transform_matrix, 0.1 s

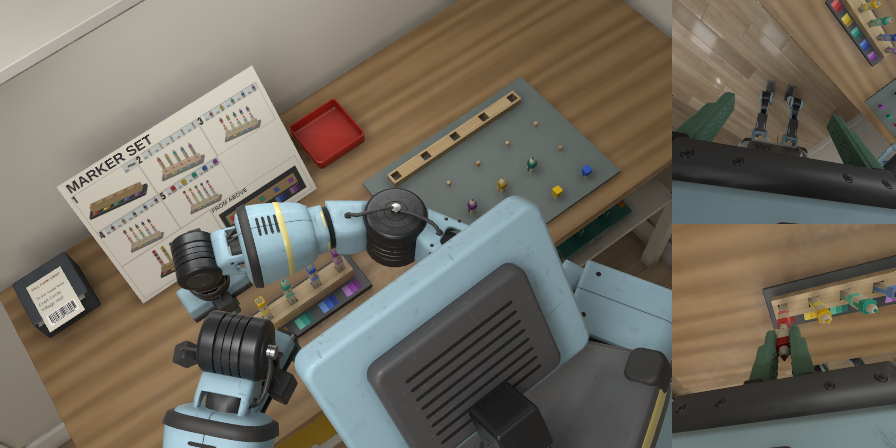R 648 -93 162, 0 0 -100, -50 -87 0, 15. L 423 54 423, 0 0 -100, 0 -100 0, 110. Base. Camera 92 228 1481, 30 -36 -88, -89 -43 -13
right matrix: 0.868 -0.497 0.005 0.648 -0.497 -0.868 0.000 -0.093 0.004 -0.002 -1.000 0.162; gripper: 0.015
left matrix: 1.000 -0.001 0.003 0.423 -0.001 -1.000 0.000 0.054 0.003 0.000 -1.000 0.423; gripper: 0.110
base: 0.000 0.000 0.000

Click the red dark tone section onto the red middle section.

right matrix: 0.868 -0.497 0.004 0.648 -0.497 -0.868 -0.001 -0.091 0.004 -0.002 -1.000 0.154; gripper: 0.000
left matrix: 1.000 -0.001 0.002 0.423 -0.001 -1.000 0.000 0.054 0.002 0.000 -1.000 0.423
